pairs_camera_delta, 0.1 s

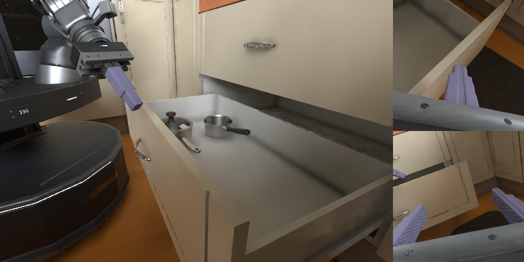R -428 110 151, 98 -2 21, 19 47 -86, 110. L -129 -59 415, 58 81 -9, -58 33 -75, 0. Camera 400, -1 -91 -40

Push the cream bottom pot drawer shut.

R: position x=+0 y=+0 z=+0 rotation rx=-0.1 ry=+0.0 rz=+0.0 | L: position x=-17 y=+29 z=-7 rotation rx=+0.0 ry=-1.0 rz=-0.5
